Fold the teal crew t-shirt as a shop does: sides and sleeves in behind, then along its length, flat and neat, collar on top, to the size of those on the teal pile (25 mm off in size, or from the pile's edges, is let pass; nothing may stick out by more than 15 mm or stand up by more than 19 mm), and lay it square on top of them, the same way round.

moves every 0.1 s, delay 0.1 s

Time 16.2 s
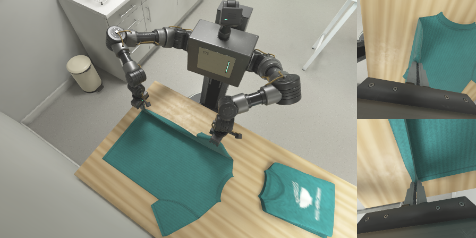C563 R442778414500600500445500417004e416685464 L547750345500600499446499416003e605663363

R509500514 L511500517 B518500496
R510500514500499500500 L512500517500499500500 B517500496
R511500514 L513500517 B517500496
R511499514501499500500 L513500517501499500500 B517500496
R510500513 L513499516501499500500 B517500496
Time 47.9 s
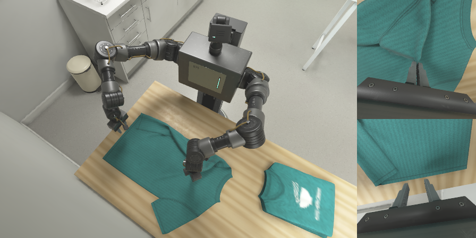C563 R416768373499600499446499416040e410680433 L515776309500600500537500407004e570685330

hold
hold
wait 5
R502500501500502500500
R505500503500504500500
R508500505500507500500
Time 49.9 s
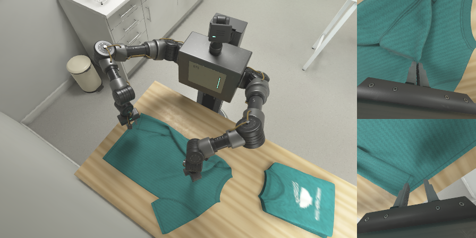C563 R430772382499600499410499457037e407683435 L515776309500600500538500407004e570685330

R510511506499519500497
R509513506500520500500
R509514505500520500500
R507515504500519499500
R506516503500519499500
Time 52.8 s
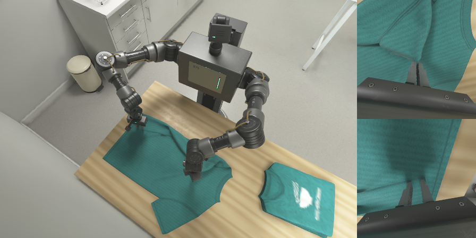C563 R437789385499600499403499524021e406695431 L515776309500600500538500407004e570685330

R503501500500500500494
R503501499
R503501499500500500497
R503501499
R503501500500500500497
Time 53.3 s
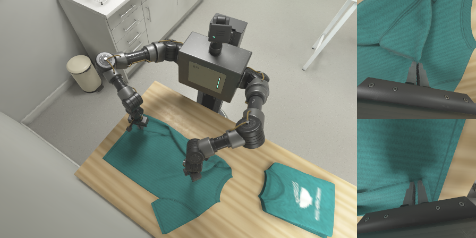C563 R439790385499600499403499524008e407695430 L515776309500600500538500407004e570685330

R503501500
R503501499
R503501499
hold
hold
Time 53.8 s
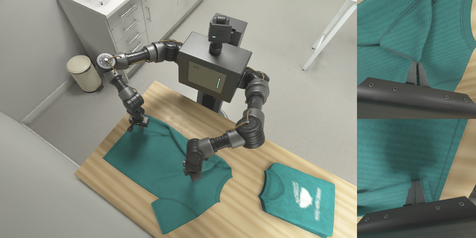C563 R440790384499600499403499524000e407696428 L515776309500600500538500407004e570685330

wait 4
R501498501500501500500
R501494502500502500500
R500489503500503500500
R500485504500504500500
R500482506500505499500
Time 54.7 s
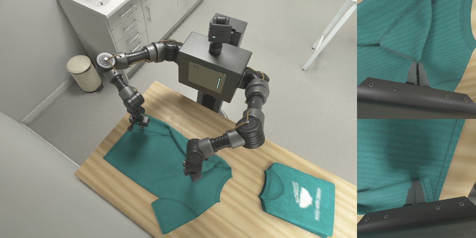C563 R440788385499600499404499527000e407693430 L515776309500600500538500407004e570685330

R500482507500506499500
R499483509500506500500
R499485510501506500500
R499487511501506500500
R500488511501506499500e500486510
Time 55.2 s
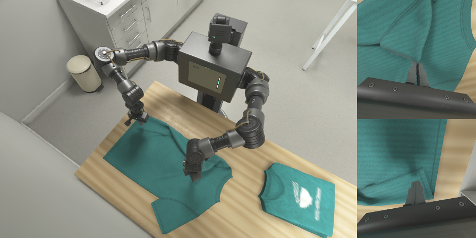C563 R440781388499600499407500535000e406690434 L515776309500600500538500407004e570685330

R500490513501506499500e501482511
R499491514500506500500e500485512
R499493514500506500500e497492512
R499496513500505500500
R500498511501504499500
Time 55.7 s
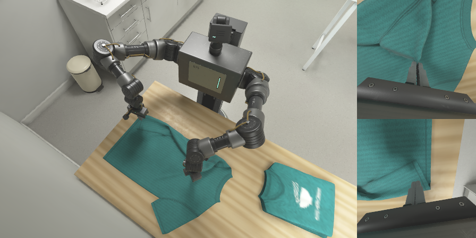C563 R440775395500600499411500546000e405683441 L515776309500600500538500407004e570685330

R500499508
R500499504500502500500
hold
R500499500500500500500
hold
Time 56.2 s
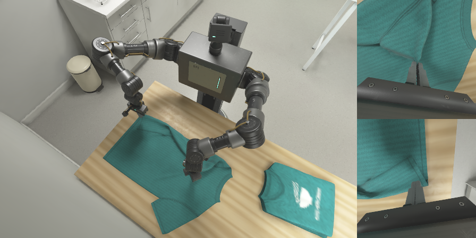C563 R440775398500600500413500549000e404684442 L515776309500600500538500407004e570685330

hold
hold
R500502495500499500500
R499504490500498500500
R498508483500496500500
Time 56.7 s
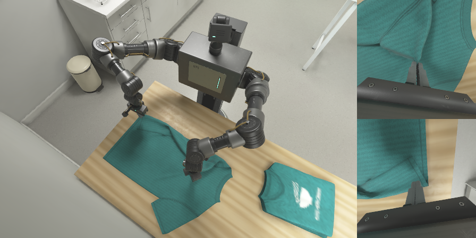C563 R440776396500600500412500547000e405684441 L515776309500600500538500407004e570685330

R498510479500495500500
R498513479500495500500
R498514481500494500500
R498516484500494500500
R498517487500494500500
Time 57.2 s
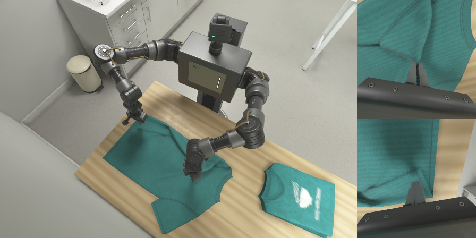C563 R439782387501600500408500539000e407688433 L515776309500600500538500407004e570685330

R499517490499494501500
R499517493499494501500
R500514496499496500500
R500511499500497500500
hold
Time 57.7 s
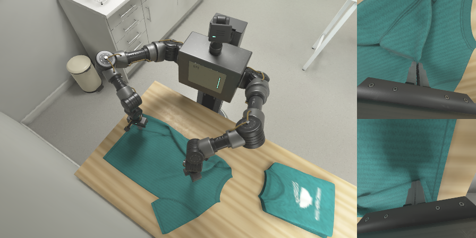C563 R438789384500600500405500532000e407693429 L515776309500600500538500407004e570685330

R500502500
hold
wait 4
R501501500
hold
R500501500
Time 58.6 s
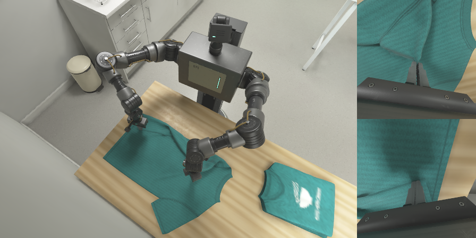C563 R438790384500600500405500531000e407694429 L515776309500600500538500407004e570685330

hold
R499501501500501500500
R497501502500502500500
R495501502500504500500
R493501503500505500500
R493501503500505500500
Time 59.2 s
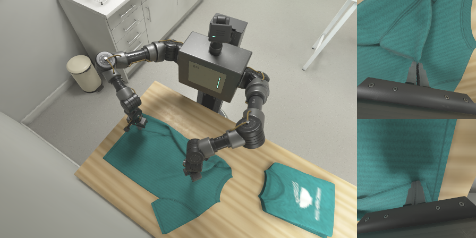C563 R437791384500600500406500535000e406694430 L515776309500600500538500407004e570685330

R494500503500504500500
R494500503500504500500
R494501503500504500500
R493501503500504500500
R494500503500504500500
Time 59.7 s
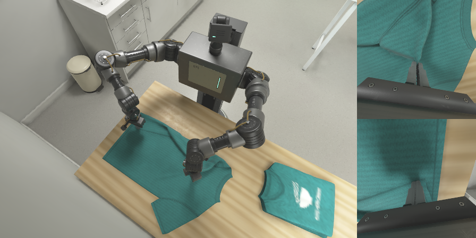C563 R434791386500600500409500541000e405695432 L515776309500600500538500407004e570685330

R494500503500504500500
R494501503500504500500
R493501503500505500500
R493501503500505500500
R494501503500504500500
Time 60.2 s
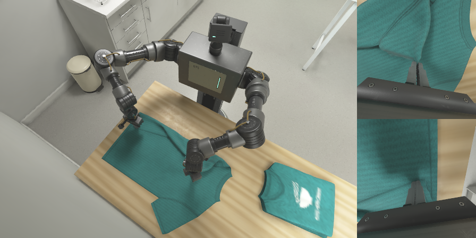C563 R431791387501600500412501548000e404695435 L515776309500600500538500407004e570685330

R494501503500504501500
R494500503500504501500
R493500503500504500500
R494501503500504500500
hold
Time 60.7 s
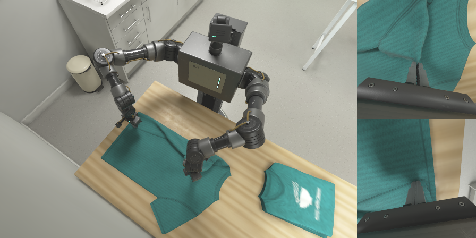C563 R428791388501600500416501554000e402696438 L515776309500600500538500407004e570685330

hold
hold
hold
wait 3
R498500501
R497500503
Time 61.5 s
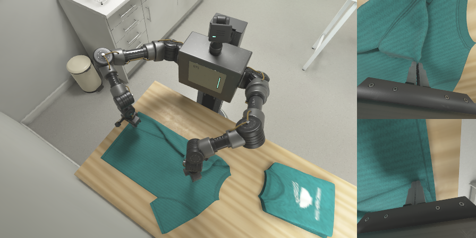C563 R428791389500600500416500555000e402696438 L515776309500600500538500407004e570685330

R496500504
R496501504
R496500503501499500500
R496500503
R495500504
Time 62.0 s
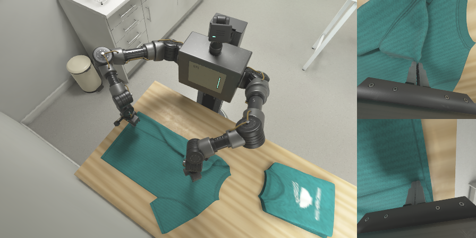C563 R426790390500600500416500554000e401696440 L515776309500600500538500407004e570685330

R495501504
R496500504
R496500503
R496500503
R496500504
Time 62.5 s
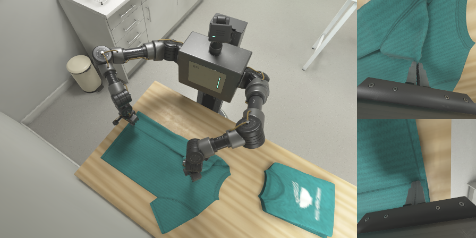C563 R424791392500600500416500554000e400696442 L515776309500600500538500407004e570685330

R496500504
R496500504
hold
hold
hold
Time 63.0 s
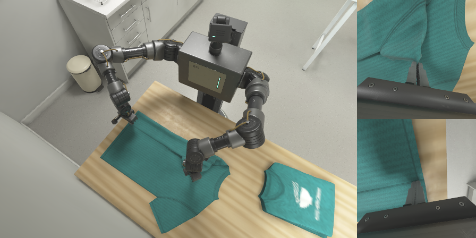C563 R422790393500600500416500554000e400696444 L515776309500600500538500407004e570685330

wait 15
L500501499
L499503497
L498507496500499500500
L496509495
L496511494500498500500
L495511494
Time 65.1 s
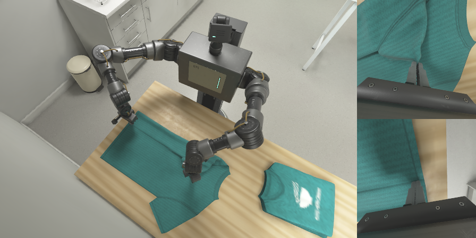C563 R422790393500600500416500554000e400696444 L514778307500600501539500408004e568688330

L495512496
L494512497500499500500
L493512499500498500500
L492511499
L492511501499499500500
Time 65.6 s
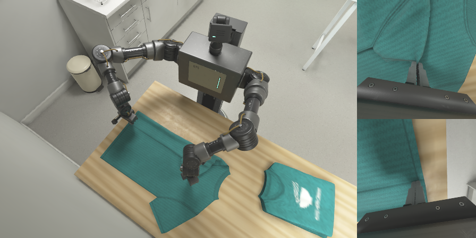C563 R422790393500600500416500554000e400696444 L512784306500600501541501409004e565692330

L493511502499499500500
L494508502
L496505501500499501505
R500499500500499500500 L498503500
R500496500500497500500 L501501498500499500506
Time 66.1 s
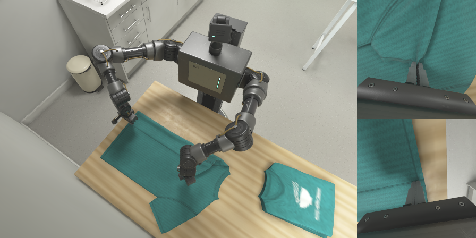C563 R422790393500600500416500554000e400696444 L508788306500600500542500409008e562696330

R500492500500496501500 L502500497
R499489499500494501500 L502500497500500500508
R499486498500492500500 L502500497
R499484498500491500506 L502500496500500500507
R499483497500490500500 L502500496
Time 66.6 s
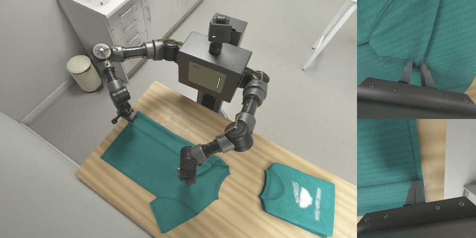C563 R422786393500600500411500546000e400693444 L509788305500600500543500409028e562696330

R498483496500490500507 L501500497500500500507
R497484494500489500500 L502499497
R496484492500489500505 L502499497
R495486492500489500500 L501495498500499500500
R494486491500489500504 L501489499500497500500
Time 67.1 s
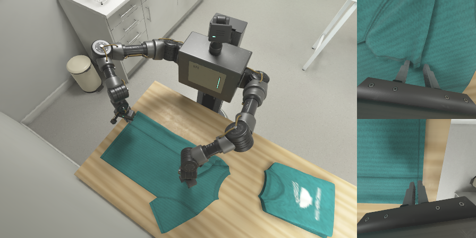C563 R420778390500600500404500529008e402688444 L510788303500600500543500410036e562696330

R494488490500489500500 L502480500500494500500e502484503
R494489488500489500505 L504475501500492500500
R493490487500489500500 L508472501500491500500
R492491486500489500506 L512473501500490500500
R491492485500489500500 L515476501500490500500
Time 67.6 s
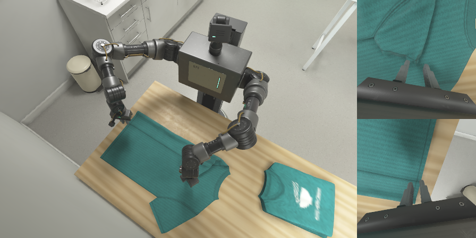C563 R418773385500600500401500513017e404686442 L511779303500600500551500414036e564690331

R491493484500489500506 L518479501500489500500
R490495484500490500500e508493488 L521482502501489500500
R491496484500491501506 L525485502501490500500
R491497485500492501500 L527489503500491500500
R493498487499493500505 L528492503500491499500
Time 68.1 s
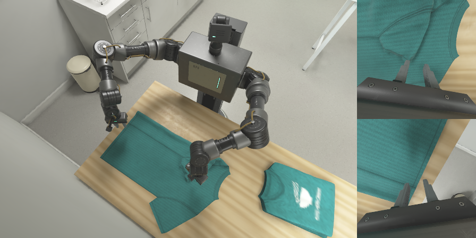C563 R413770377500600500400500494035e408682435 L522769304499600500567501425036e578683328

R494499491499495500500 L523495502500493499500
R496499494500496500500 L517497502501495500500
R498500497 L509499502
L504500501500499500500
L501500500
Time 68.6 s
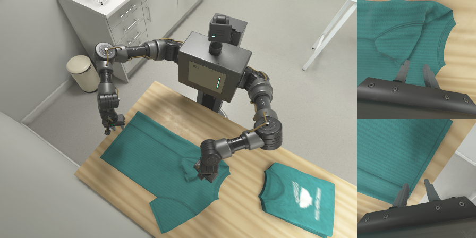C563 R410769373500600500401500487040e409683432 L530767305499600501573501432036e586682327

hold
hold
L504502503500501500497
L508505506500502500490
L515508511500503500500
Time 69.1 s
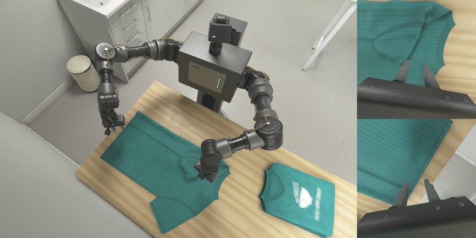C563 R410769373500600500401500487040e409683432 L531767306500600500573500431027e588682326

L520511514500504500492
L523513516500505500500e524502497
L523513517501505500492
L524513518501506500500
L524513517500505500497
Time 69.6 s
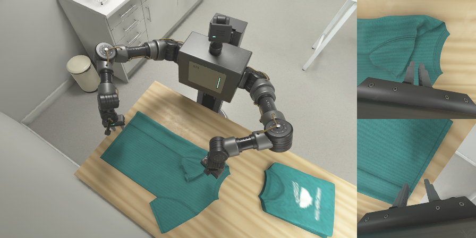C563 R410769373500600500401500487040e409683432 L541773313500600500567500426010e599684325

L524513517500505500500
L522512516500505500495
L518510513501504500500
L513507510501503500500
L507504505
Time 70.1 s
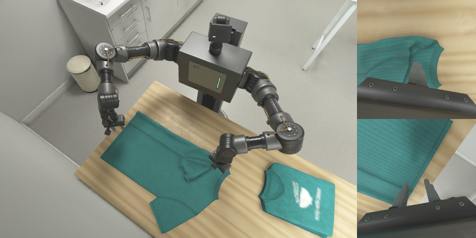C563 R410769373500600500401500487040e409683432 L550778319500600500562500421000e607686324

hold
hold
hold
L500502501
L500505502
L500509504
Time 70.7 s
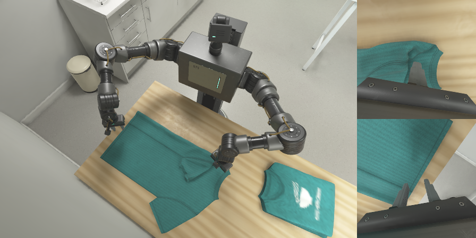C563 R410769374500600500401500487040e409683432 L552780321500600501561501421000e609687324

L501511505
L501512506
L501513506e496504499
L500513506e496504499
L500512506e497507498
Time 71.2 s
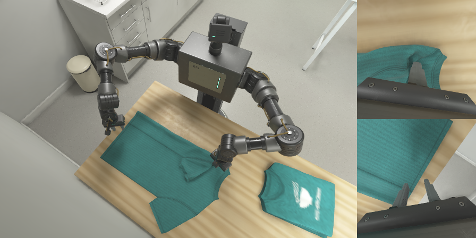C563 R410769373500600500401500487040e409683432 L553786323500600501561501421000e608690323

L500510505e498507498
L501507503e498504499
L500504501e500503499
hold
L500500500
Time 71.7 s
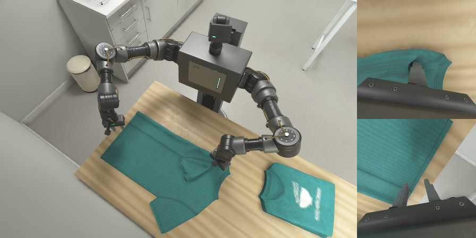C563 R410769373500600500401500487040e409683432 L553789325500600501561501420000e607692322

hold
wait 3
L500501500
hold
hold
hold
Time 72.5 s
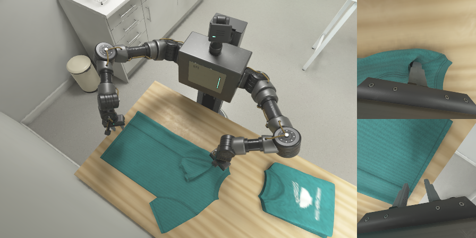C563 R410769373500600500401500487040e409683432 L553790325500600501561501421000e607693322

L501500500
L503501498499499500500
L504501497499498500500
L505501496500497500500
L505500497
L505501496500497500500
L505501496500497500500
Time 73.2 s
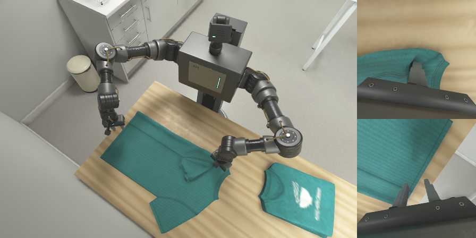C563 R410769373500600500401500487040e409683432 L554790324500600501563501422000e609693322

L505501496500497500500
L505500497500498500500
L505500497500498500500
L505501497500497500500
L505501496500497499500
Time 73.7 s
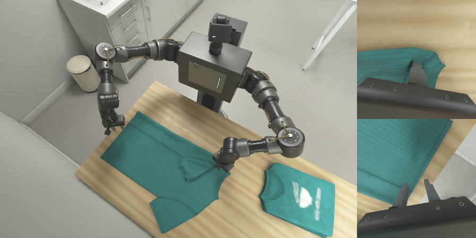C563 R410769374500600500401500487040e409683432 L557790322500600501567501425000e612694322

L505501496500497499500
L505500496500498500500
L505501497500498500500
L505501496500498500500
L504500497500498500500
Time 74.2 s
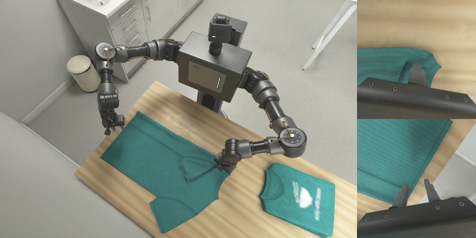C563 R410769374500600500401500487040e409683432 L559791320500600501570500428000e614694322

L503500498
hold
hold
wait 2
L499497501
L497493501
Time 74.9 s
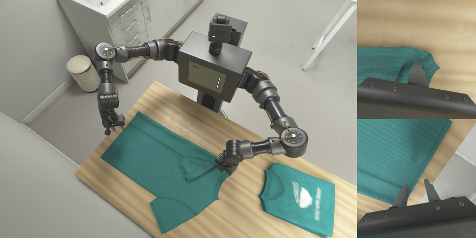C563 R410769374500600500401500487040e409683432 L560791319500600501571501429000e615694322

L495490502
L494489502499500500500
L493492502
L493496502
L493502503
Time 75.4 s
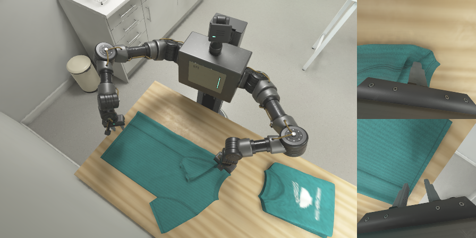C563 R410769374500600500401500487040e409683432 L558787320500600500571500429000e613692323

L493506503
L494508502
L496507501500499500500
L498505501
hold
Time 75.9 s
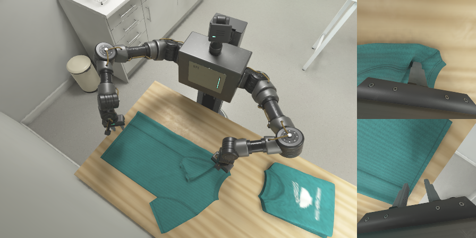C563 R410769373500600500401500487040e409683432 L555789321500600500571500430000e610694322

hold
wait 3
L500501500
hold
L500502500
hold
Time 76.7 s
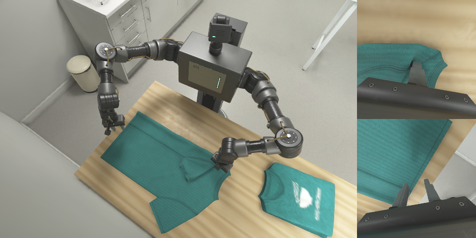C563 R410769373500600500401500487040e409683432 L555790321500600500571500430000e610694322

L501501499
L502501497
L503501496
L504501496
L504501496
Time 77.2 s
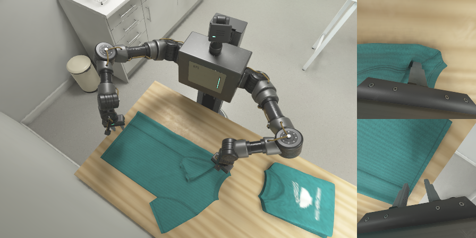C563 R410769374500600500401500487040e409683432 L555790320500600500571500430000e610695322

L504501496
L504501496
L505501495
L505501495
L504501495
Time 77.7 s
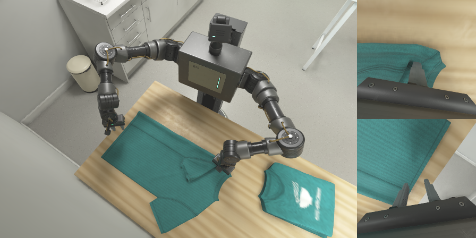C563 R410769374500600500401500487040e409683432 L557791318500600500571500430000e612695322

L504501496
L504501496
L504501496
L504501495
L504501495
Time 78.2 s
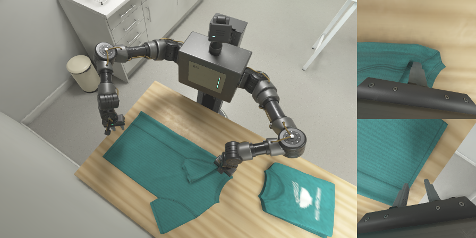C563 R410769374500600500401500487040e409683432 L559791316500600500571500430000e614695322

L505501495
L504501496
hold
hold
hold
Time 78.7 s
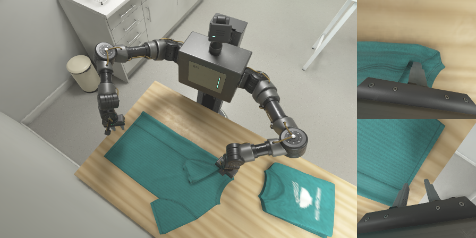C563 R410769374500600500401500487040e409683432 L560791315500600500571500430000e615696322

hold
L500497500500502500500
L500493501500504500500
L498487501500506500500
L495484502500507500500
L491483502499509500500
